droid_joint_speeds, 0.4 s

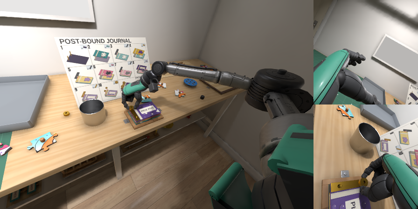R joints 108 69 -102 100 107 -48 -29, 553 -249 55, -2 0 -100, 61 79 -1, 7, tips 10 31 124, 19 61 125, 7 45 69, -10 42 62, -21 40 56. L joints -10 12 70 140 104 -57 26, 364 393 286, 69 -71 -14, -69 -60 -41, 96, tips 15 12 123, 21 -106 124, 4 -106 125, -13 -107 122, -28 -104 102. Torso joints 152. Base. Head -37 29. Camera 181 -54 439, 56 -52 -64, -58 -80 15

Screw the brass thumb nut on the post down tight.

[0.00, 0.00, 0.00, 0.00, 0.00, 0.00, 0.00, 0.88, -0.003, -0.046, 0.009, -0.007, 0.045, 0.012, 0.000, 0.000, 0.000, 0.000, 0.000, 0.000, 0.000, 0.000, 0.000, 0.00, 0.00, 0.00, 0.00, 0.00, 0.00, 0.00, 0.00, 0.000, 0.000, 0.000, 0.000, 0.000, 0.000, 0.000, 0.000, 0.000, 0.000, 0.000, 0.000, 0.000, 0.000, 0.000, 0.000, 0.000, 0.000, 0.000, 0.00, 0.00]
